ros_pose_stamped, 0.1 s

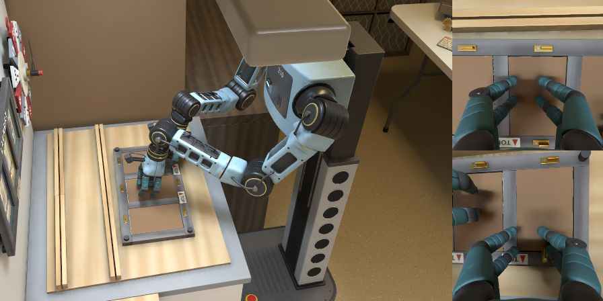R 434 -91 50, 34 5 -94, -3 -100 -6, 29, tips 19 -23 131, 19 22 131, -19 38 133, -19 -23 131. L 508 24 45, 26 0 -97, -3 -100 -1, 30, tips 19 23 131, 19 -23 131, -19 -24 131, -19 21 131. Base. Camera 627 1215 1233, -22 -72 -65, -97 24 6
right_pose: {position: {x: 0.4343, y: -0.0915, z: 0.0496}, orientation: {x: -0.985, y: 0.019, z: -0.171, w: 0.029}}
right_gripper: {position: 0.0292}
right_thumb: {thumb_x: 0.0186, thumb_y: -0.0229, thumb_z: 0.1310}
right_index: {index_x: 0.0186, index_y: 0.0225, index_z: 0.1308}
right_middle: {middle_x: -0.0186, middle_y: 0.0382, middle_z: 0.1329}
right_ring: {ring_x: -0.0186, ring_y: -0.0228, ring_z: 0.1313}
left_pose: {position: {x: 0.5084, y: 0.0237, z: 0.0446}, orientation: {x: -0.991, y: 0.015, z: -0.131, w: 0.001}}
left_gripper: {position: 0.0303}
left_thumb: {thumb_x: 0.0186, thumb_y: 0.0233, thumb_z: 0.1308}
left_index: {index_x: 0.0186, index_y: -0.0232, index_z: 0.1315}
left_middle: {middle_x: -0.0186, middle_y: -0.0237, middle_z: 0.1314}
left_ring: {ring_x: -0.0186, ring_y: 0.0215, ring_z: 0.1310}
base: {forward: 0.0000, left: 0.0000, turn_left: 0.000}

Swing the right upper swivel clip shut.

right_pose: {position: {x: 0.4357, y: -0.1090, z: 0.0526}, orientation: {x: -0.984, y: 0.020, z: -0.174, w: 0.043}}
right_gripper: {position: 0.0298}
right_thumb: {thumb_x: 0.0186, thumb_y: -0.0236, thumb_z: 0.1311}
right_index: {index_x: 0.0186, index_y: 0.0230, index_z: 0.1306}
right_middle: {middle_x: -0.0186, middle_y: -0.0108, middle_z: 0.1169}
left_pose: {position: {x: 0.5086, y: 0.0250, z: 0.0301}, orientation: {x: -0.991, y: 0.014, z: -0.131, w: -0.001}}
left_index: {index_x: 0.0186, index_y: -0.0235, index_z: 0.1310}
left_middle: {middle_x: -0.0186, middle_y: -0.0208, middle_z: 0.1323}
left_ring: {ring_x: -0.0186, ring_y: 0.0275, ring_z: 0.1330}
base: {forward: 0.0000, left: 0.0001, turn_left: 0.000}
